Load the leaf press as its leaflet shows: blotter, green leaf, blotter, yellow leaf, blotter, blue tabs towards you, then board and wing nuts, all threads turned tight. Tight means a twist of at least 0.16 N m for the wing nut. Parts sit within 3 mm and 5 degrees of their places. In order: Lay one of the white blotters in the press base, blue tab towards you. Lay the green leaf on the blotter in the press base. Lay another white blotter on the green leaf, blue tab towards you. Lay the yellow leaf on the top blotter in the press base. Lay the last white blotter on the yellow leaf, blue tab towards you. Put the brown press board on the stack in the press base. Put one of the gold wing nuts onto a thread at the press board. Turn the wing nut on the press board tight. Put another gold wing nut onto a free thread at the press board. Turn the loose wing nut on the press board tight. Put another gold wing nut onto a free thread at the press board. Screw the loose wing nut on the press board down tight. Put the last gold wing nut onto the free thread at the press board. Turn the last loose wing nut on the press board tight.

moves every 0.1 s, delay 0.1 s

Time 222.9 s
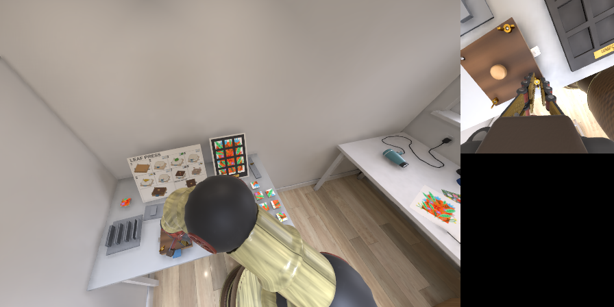C547 R452720301501600500597499476011e502563274

R500498500500528501500
R500498500500528501500
R500498500500528501500
R500498500500528501500
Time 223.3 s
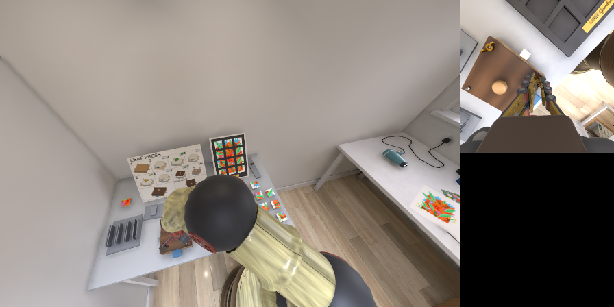C547 R452720301501600500579499439011e502563274

R500498500500529501500
R500498500500529501500
R500498500501528501500
R500498500501522501500
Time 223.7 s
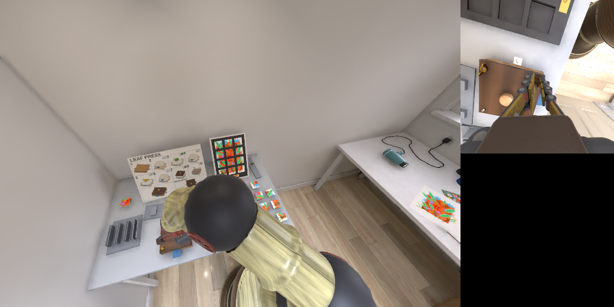C547 R452720301501600499548499412011e502563274

R501498499500499500500
hold
hold
hold
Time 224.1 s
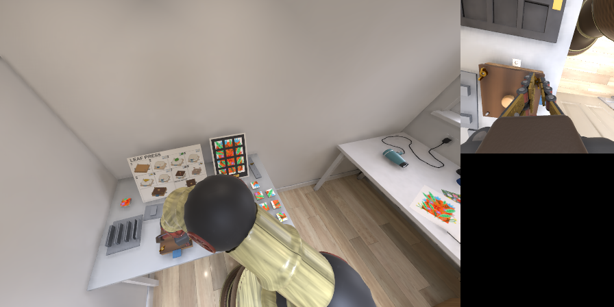C547 R453720301501600499544499410011e502563274

hold
R502498499501501500513
hold
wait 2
R501496500
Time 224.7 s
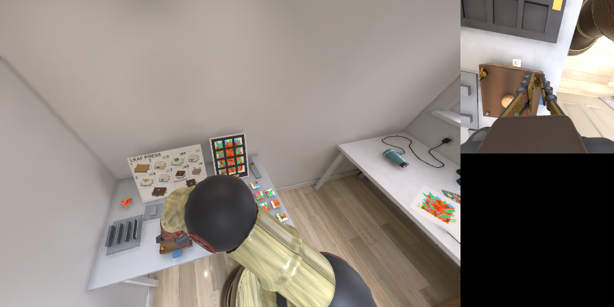C547 R453720301501600500544499410015e502563274

R502493501500500501500
R508488508
R516485517501502502500
R526483530501504502500
